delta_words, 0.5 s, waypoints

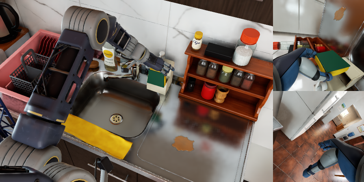R 0 551 98, 0 100 0, 91 0 -42, 81, tips 13 -10 103, 18 89 104, 3 90 105, -11 90 102. L 91 802 812, 22 87 45, -91 0 42, 63, tips 16 0 104, 18 -77 105, 4 -75 106, -12 -101 98. Camera 1835, 0 76 66, 100 0 0

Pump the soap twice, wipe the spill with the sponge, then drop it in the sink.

R right 0 tipaway 0 L right 27 down 30 near 105 tipnear 15 tipleft 7 close 14t500496500i500502500m500501500r500500500
